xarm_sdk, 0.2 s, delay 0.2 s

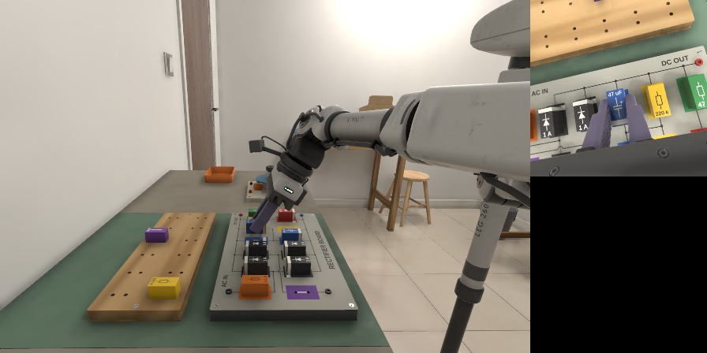R 686 -72 60, 51 0 -86, -1 -100 0, 19. Base. Camera 690 415 307, -4 -96 -29, -100 3 1
arm.set_servo_cartesian([686.3, -72.4, 60.0, -179.8, -30.9, -0.9])
arm.set_gripper_position(144)
base.move(0.0, 0.0, 0.0)

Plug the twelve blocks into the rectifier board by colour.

arm.set_servo_cartesian([685.9, -71.0, 47.9, -180.1, -30.8, -0.7])
arm.set_gripper_position(0)
base.move(-0.1, 0.2, 0.0)
